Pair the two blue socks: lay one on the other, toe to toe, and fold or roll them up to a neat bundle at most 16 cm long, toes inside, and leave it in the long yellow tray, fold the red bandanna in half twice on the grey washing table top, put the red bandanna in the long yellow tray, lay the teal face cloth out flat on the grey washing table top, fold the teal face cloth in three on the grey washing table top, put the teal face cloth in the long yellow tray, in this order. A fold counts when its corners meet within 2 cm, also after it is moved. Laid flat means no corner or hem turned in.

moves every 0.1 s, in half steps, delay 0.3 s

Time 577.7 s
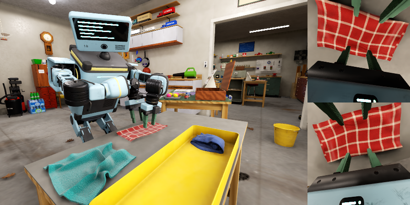C512 R476567452518597482432499427050e417517403 L492569437486598514568500573049e510511506

R503520496498500498500 L498512500
R500514498 L498508500
R500508500498500498500
R500504500 L500506500
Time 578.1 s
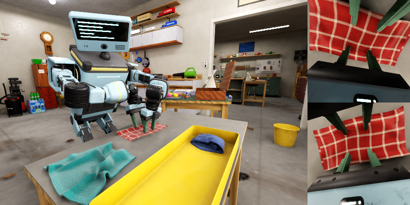C512 R479572450528592474432500427050e416520404 L491575438484598515568500573049e509513505

hold
hold
hold
hold
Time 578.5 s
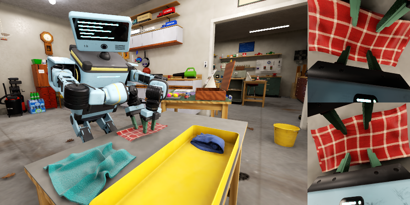C512 R479574450529592473432500427050e416521404 L491576438484598515568500573049e509514505

L500504500
hold
R498504502501500504500
R495506505505500507500
R491506509507500509500
R486508512510500512500
R484508516512500514497
R481508518514498516490
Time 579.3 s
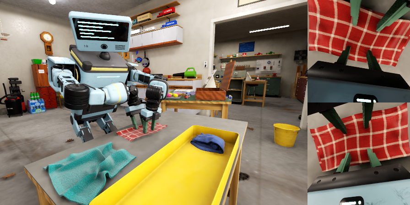C512 R479574450527593475432500427050e416521404 L491576438484598515568500573049e509514505

R481510518514498516500
R482510514512500514509
R484508512509500511500
R491508509
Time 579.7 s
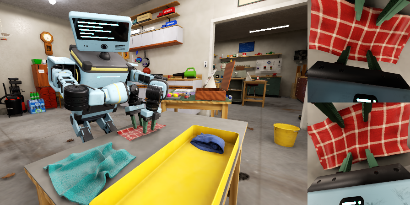C512 R476574453518597483432500427040e416522404 L491576438484598515568500573049e509514505

R495508505 L502504500
hold
hold
hold
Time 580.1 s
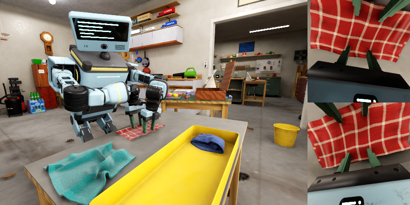C512 R474575454514598487432500427049e415523404 L491576438484598515568500573049e509514505

hold
R495504505 L502502498
R493502507501498504500 L502498498
R493494507 L502492500498500498500
R491488507502500502500 L498484502
R491482509502500502500 L494482503
R489484509 L491484507
R493488507 L491490509
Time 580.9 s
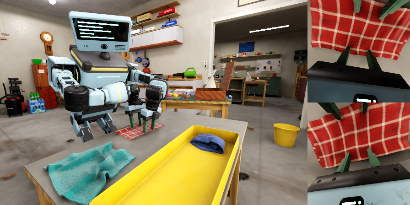C512 R473574455512599488432500427049e415523404 L491575438485598515568500573049e509513506

R495492505 L493494507
hold
hold
hold
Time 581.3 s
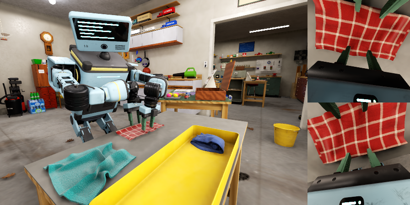C512 R471571457511599489432499427049e416522404 L489572439485598514568500573049e511512507

R496506501500498498500 L495504503498498500500
R492512501498494498500 L493510505498496500500
R490516501496494497500 L493518507500494500500
R492518501496496497500 L495520505500494500500
R496518501498498498500 L497516504
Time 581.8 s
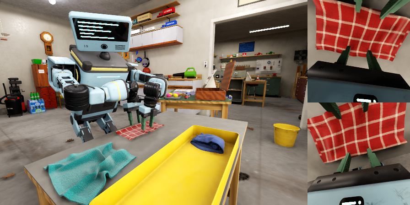C512 R471571457512599489433500426049e416522404 L489572440485598514568500574049e511512507

R498512500 L500510502
R500504500 L500506500
hold
hold
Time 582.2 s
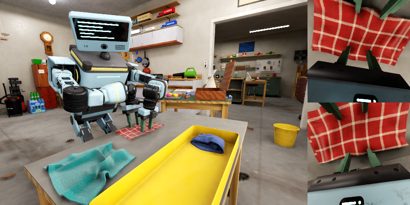C512 R469574458514598487435499424049e414524404 L488575441485598513565500576049e512514509

hold
R500504498
R500506498 L500506500
hold
R500506498500500500490 L500506500502500500490
R498506498 L498506498
R497504495500500502490 L496506497500500500490
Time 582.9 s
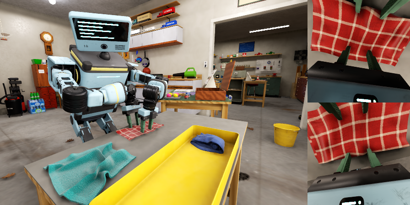C512 R469575458515598487435500424049e414524404 L488576441485598513565500576049e511515508

R493506491500500502490 L495506495
R491506489498500502490 L493506493500500500490
R491506489498500502490 L491506491500500500490
R491506489500500502490 L491506491500500500490
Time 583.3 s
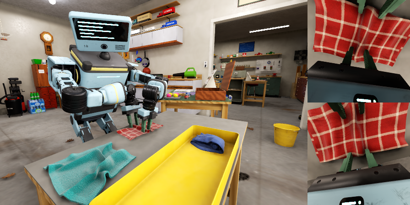C512 R469575457515598488435500424032e414524403 L487576440485598513565500576032e511515508

R491506489500500502490 L491506491497500495490
R491506489500500502490 L493508493491500489494
R491506489498500502495 L493508491488500486494
R491506491498500500495 L491508491488500488495
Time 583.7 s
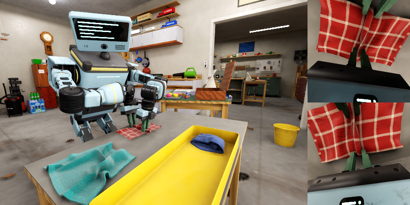C512 R467575455515598488436500423013e412524402 L485576438485598513565500576013e510515506

R493506493 L493506493493500493495
R495506493 L495506495498500498495
hold
R498506498500500502490
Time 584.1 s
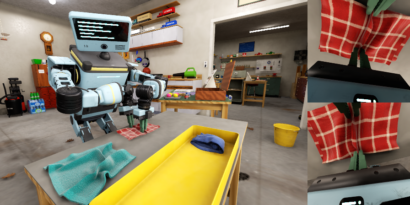C512 R466575454516598487436500423003e410524400 L484576437494600505565500576009e510514507

hold
hold
R500504500500502502510 L502506500500500500510
R500502502500502502508 L504506503500502500509
R503502505498502500509 L503506505500502502512
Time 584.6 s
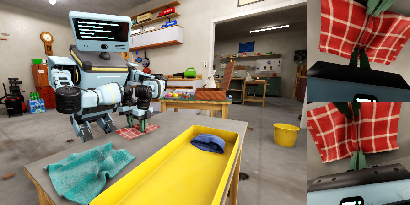C512 R465575453515598487436500423003e409524400 L484576436495600505565500576008e510514506

R505502507 L505504507
R507502507500500500512 L507504507500500500517
R507502507 L509504507
R507502507500500500509 L509504509500500500508
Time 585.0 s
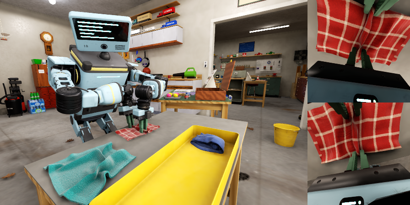C512 R466575453515598486435499424016e410524400 L484576437495600504565500576017e511514507

R507502507 L509504509
R507502507500500500508 L507504509500500500509
R507502507 L507504509
R507502507500500502509 L507504509502500500509
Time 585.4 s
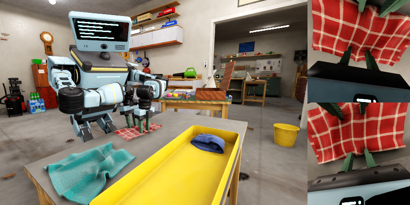C512 R467575455515598486435500424036e412524402 L485576438495600504565500576042e512514509

R507502507 L509504509
R507502507500500500500 L507504507
R505504505 L505504505
L503504505
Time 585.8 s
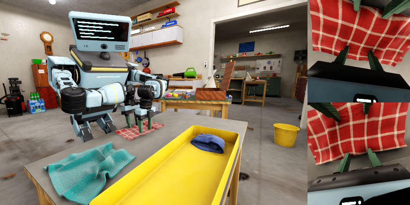C512 R468575456515598486435499424053e413524403 L487576440495600504565500576060e513514510

hold
hold
hold
R500496500 L500498500
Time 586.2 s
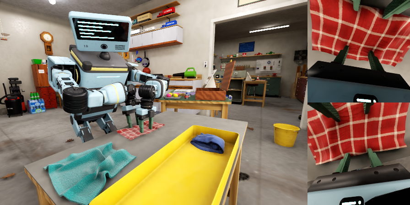C512 R469575457515598487435500424053e414525404 L488576441495600504565500576060e514514511

R500488500500498502497 L502490502500498502497
R499478492500490500500 L505478505500490502500
R495472481502478500497 L512470512500478502496
R489472462504458501500 L523472521499458504500
R485476447506442501500 L532478531499440508494
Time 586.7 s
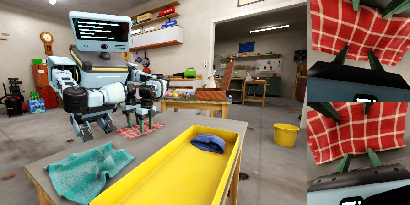C512 R469574458515598487435500424053e414524404 L488576441495600505565500576060e514514512

R484480441506430501500e433466448 L537480536499430510500
R488484442506424501496e435466457 L534484533499426510497e528498556
R501488450504422499500 L523488525499424510500
R518494460503424496500 L510494516501424510500
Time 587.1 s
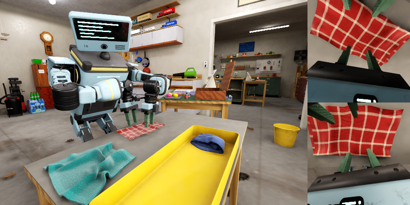C512 R467568450518598494460501408047e406519396 L492569446491600501540502592047e519513519

R532502470501422496500 L497502506501422510500
R542506478501424494497 L490506499498424512496
R542512486501430492500 L486512496498432512500
R540518489499440492500 L483518492499440510500e500516512
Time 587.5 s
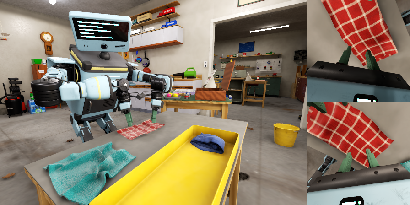C512 R467565439518598507516504401043e396514389 L498567451485599493484504599044e524514530

R533526497499454494500 L481524489499454508500
R526530500501468494500e517508510 L485528490499468508500
R518528504501482494500 L489526492499484504500
R510522501499492496500 L495522495500492502500
